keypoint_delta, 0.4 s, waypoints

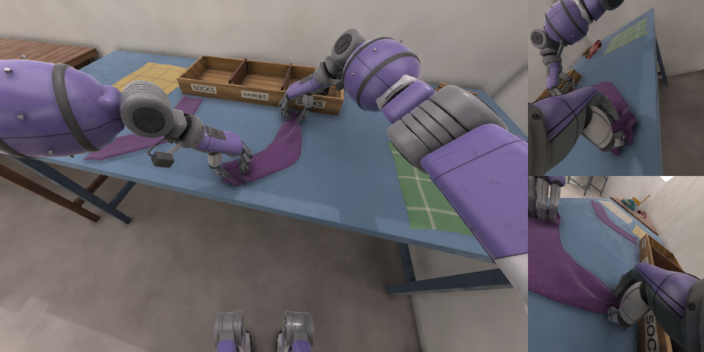R 103 360 502, 0 100 0, -95 0 30, 23, tips 16 33 121, 21 69 124, 4 74 124, -13 74 121. L -82 359 274, 0 100 0, -93 0 -36, 26, tips 16 -32 122, 21 -72 124, 4 -76 124, -12 -76 122. Base. Head 0 54. Camera 374, 0 81 59, 100 0 0

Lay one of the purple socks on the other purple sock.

R501505500479499506524500492t501512497i500488498m500489499r500490500 L506504503522500508474500489t500486497i500515498m500512499r500512500 B500500500 E500500
